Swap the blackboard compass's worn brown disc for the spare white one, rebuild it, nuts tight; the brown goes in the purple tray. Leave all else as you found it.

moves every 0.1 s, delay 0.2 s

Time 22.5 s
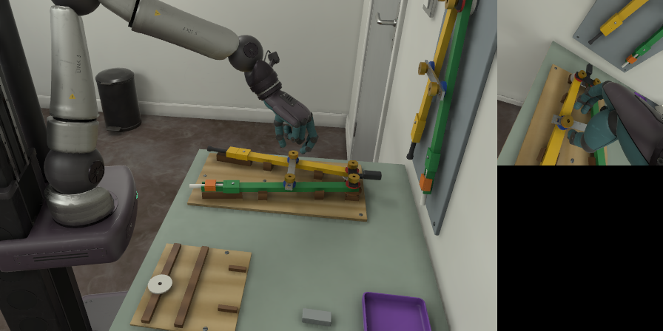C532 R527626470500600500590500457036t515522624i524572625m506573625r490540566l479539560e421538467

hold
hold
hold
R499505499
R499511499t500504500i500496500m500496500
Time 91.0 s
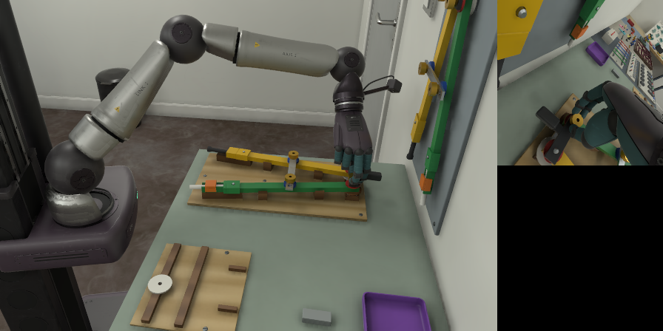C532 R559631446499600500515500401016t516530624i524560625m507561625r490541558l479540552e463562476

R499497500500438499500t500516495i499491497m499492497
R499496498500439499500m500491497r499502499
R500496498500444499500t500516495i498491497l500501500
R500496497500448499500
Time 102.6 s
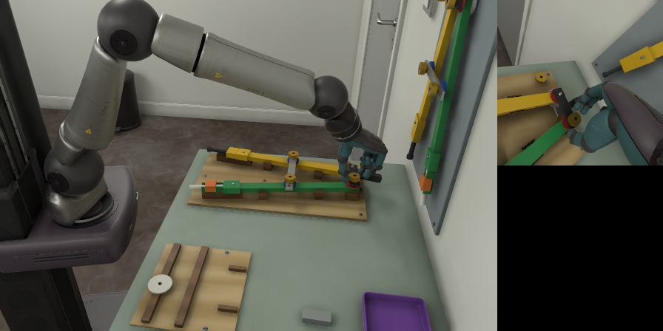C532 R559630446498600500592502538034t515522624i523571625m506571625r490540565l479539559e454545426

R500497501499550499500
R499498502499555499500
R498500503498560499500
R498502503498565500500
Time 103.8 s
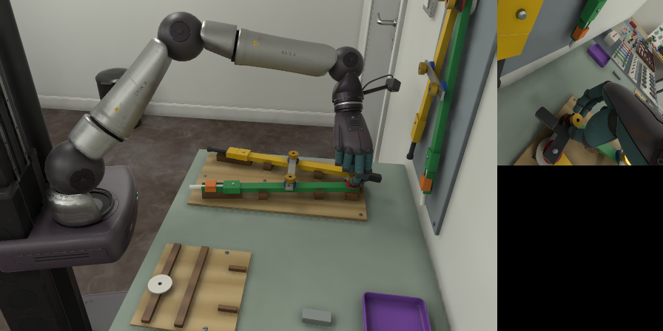C532 R559631446500600500506500400021t515528625i523565625m506564625r490540566l478539560e466564475

Ri500495500
Rt500507498i500499499m500496498
R499500500500490500500t501514497i499497499m499493498r500500498l501501498
R498500501500473500500t501516496i499496498m499492498r500500497
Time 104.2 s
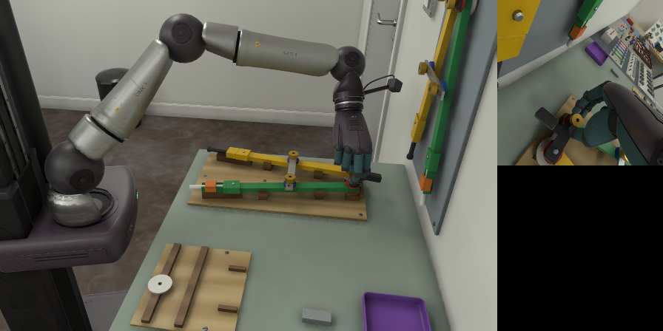C532 R559631446500600500505500400018t515529624i524561626m507563625r490540566l478539560e467565475

R498499501500455500500l501501497
R498498500500444500500i499494498m500492497r500500497
R499497499500439500500t499514496i499493498m500491497r500500497l500500498
R499496498501438499500t499516495i499492497m500490496l500500498
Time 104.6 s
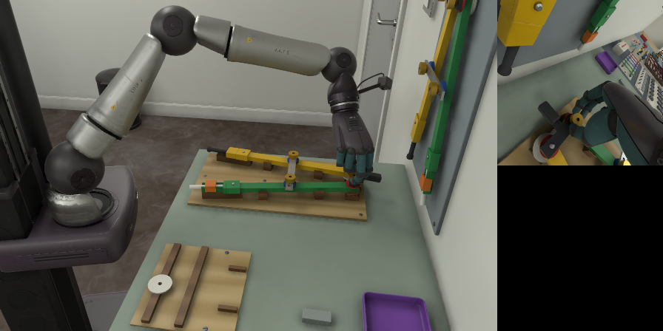C532 R559631447500600500530500405016t516531624i523562625m506562626r490540563l479540557e461559474

R500496497501441499500t499518494i499491497r500500497l500500498
R500496497500446499500i499492497l500501498
R500496497500450498500r500501497l500501498
R500496498500454498500i499493498l500501498
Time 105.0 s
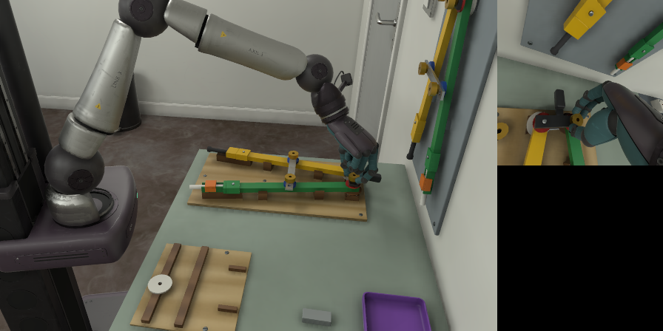C532 R559631447498600501585502447015t516531624i524561625m506562626r490540560l479540555e452546459

R500496497501455498500
R500496497501456499500r499501499l500501498
R500496497501454499500
R500497496501452499500
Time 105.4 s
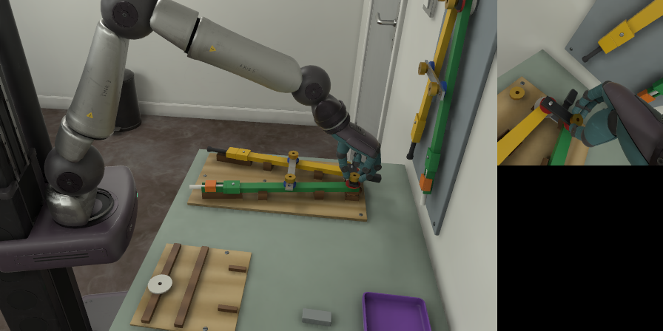C532 R559631446499600499600501501015t516531624i524561625m506562626r491541557l478541552e451543441

R499498496501447499500t499518494r500501499
R499499495502442499500
R499500495502438499500
R499501496502436500500
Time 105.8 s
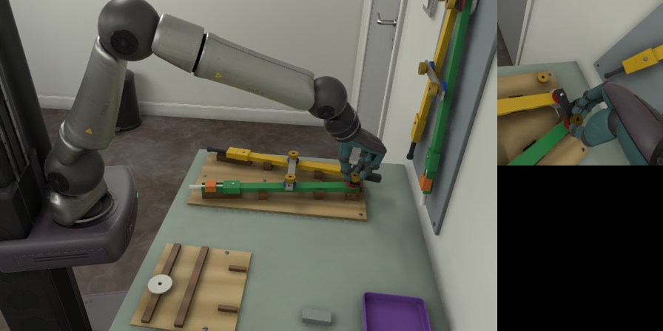C532 R559631446499600499579502561015t516532624i524561625m506562626r490542556l478542551e458549417

R499501497501437500500t499509498i499496499m500495498
R499501498501440500500t500499500i500499500m500499500
R499501498501463500500t500498500i500502500m500502500
R499501497501501501500t500496500i500504500m500504500
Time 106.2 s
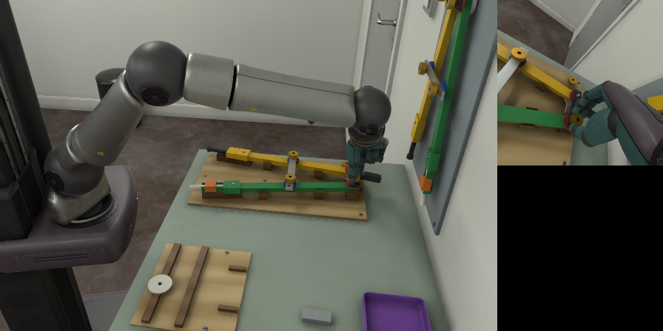C532 R559631446500600499526501597015t516532624i524561625m506562626r490542556l478542551e469561409

R498499496500536501500t499492500i500509500m500510500r500499502l500499501
R498496496500557501500t499492500i500510500r500497503l501497503
R499495497500566500500t499495500m500505500r500499506l500499504
R500495500500570500500i500502500r500499504l500499503
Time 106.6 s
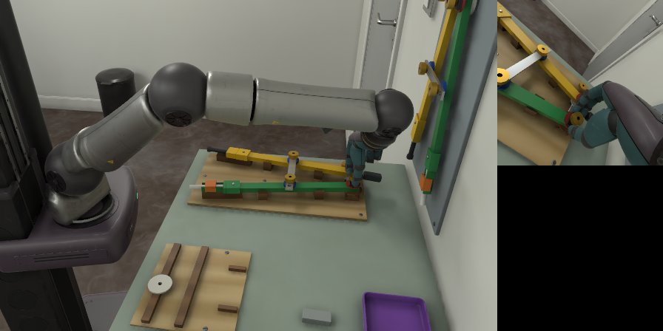C532 R559631445500600500512500599025t516527625i524566625m506567626r490542556l478542551e472565409

R501495501500568499500t499500500i500499500m500499499r500500503l500501504
R501495502500564499500r500500502l501499505
R501495502500558499500r500500502
R500496501500553499500r500500502
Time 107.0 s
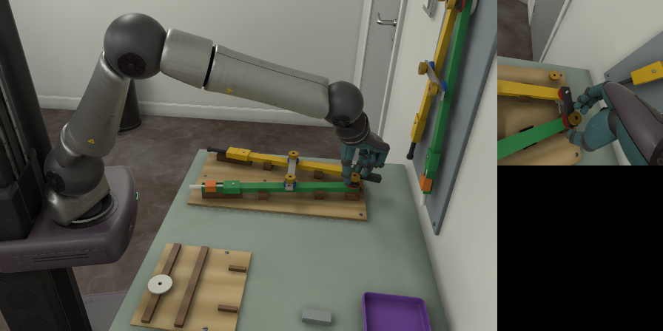C532 R559630445498600500584502554035t515522625i524572625m506571625r490540562l478540556e455546423

R500497501499550499500r500500502
R499497500499550499500r500500502
R499498501499553499500
R499499502499558499500
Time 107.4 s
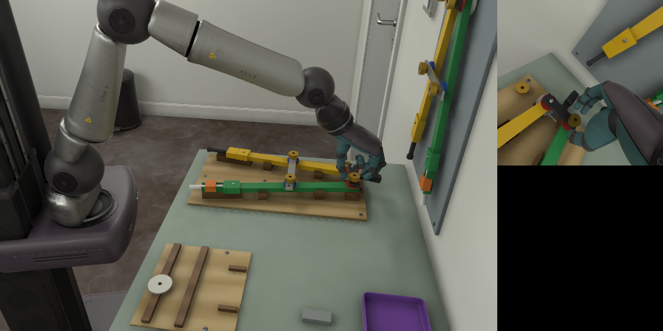C532 R559630446498600501600502494035t515522625i524572625m506571625r490540565l479539559e450543444

R499501503498563499500
R498502503498567500500
R499502502498568500500t500506500i500495500m500495500
R500501499498566500500
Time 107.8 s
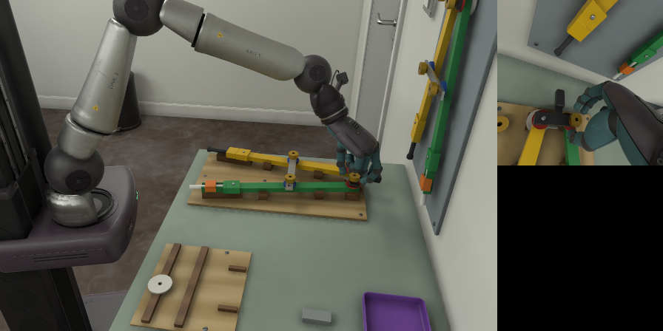C532 R559630446499600502580502440035t515522625i524572625m506571625r490540566l479539559e452547460

R500500499498552500500t500506500i500494500m500495500
R500500499498532501500t500505500i500494500m500495500
Rt500505500i500494500m500495500
Rt500505500i500494500m500495500
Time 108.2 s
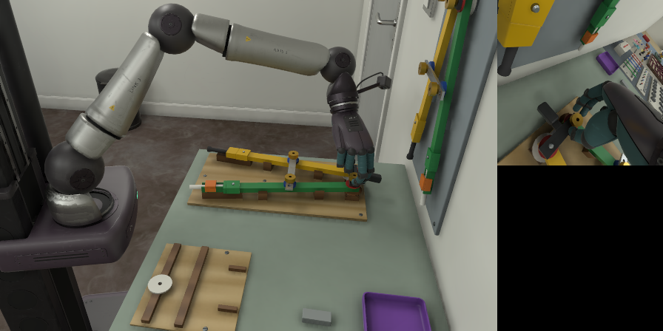C532 R559631446500600501517501401024t515527625i524567626m506566625r490540566l479539559e464561473

Rt500501500i499498500m500499500
Rt501508498i499497499m500497499l500500499
R499500500501497500500t502515495i498494497m499494497r500500497l500500497
R498500500501482500500t502519493i499491496m499492496
